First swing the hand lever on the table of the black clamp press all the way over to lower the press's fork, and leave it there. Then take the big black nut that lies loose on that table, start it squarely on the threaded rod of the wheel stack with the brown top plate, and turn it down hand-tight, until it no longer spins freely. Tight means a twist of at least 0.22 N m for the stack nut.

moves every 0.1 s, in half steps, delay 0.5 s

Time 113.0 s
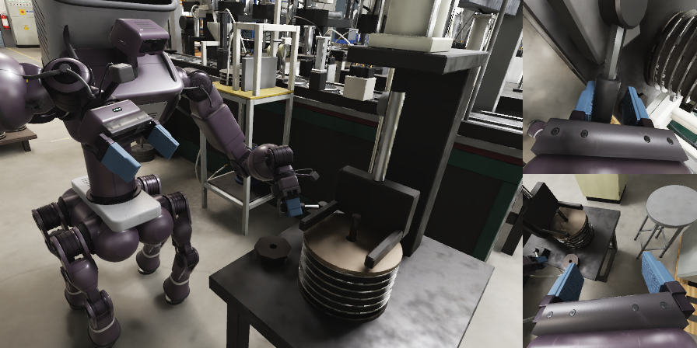C525 R459555371577557471466499406093e342536355 L532631455527580447510443419043e492633552

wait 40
L500480500494500499510
L491468529495500497540
L477430551499502497540
L467414557505510498540
L472420523510530494534
L475434487516550491500
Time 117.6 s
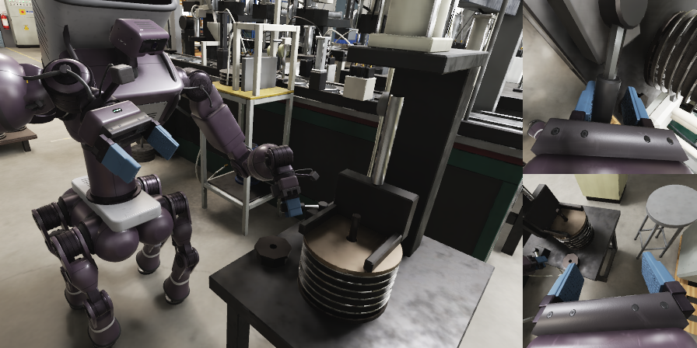C525 R459555371577557471466499406093e342537355 L532632455527580447510443419042e492633552

L479448462520562488500
L482466449521564486500
L483482443521564486500
L482490440520564488500
L482498440518564487500
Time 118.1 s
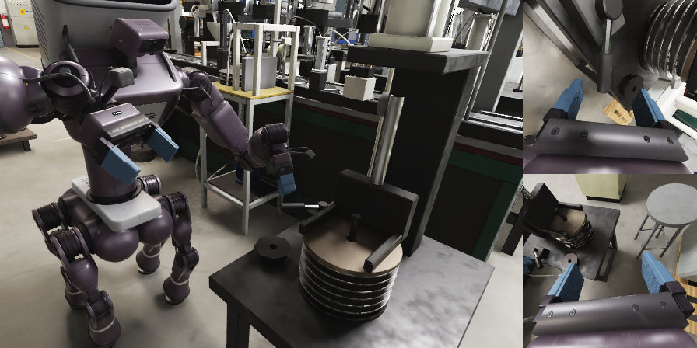C525 R459556370577557472466500406093e342537355 L526615463523581445496445417082e496629558

L481506438518564487500
L482512436521562486500
L482512436521562486500
L482510436519562485500e535448426
L482510436518564487500e530446426
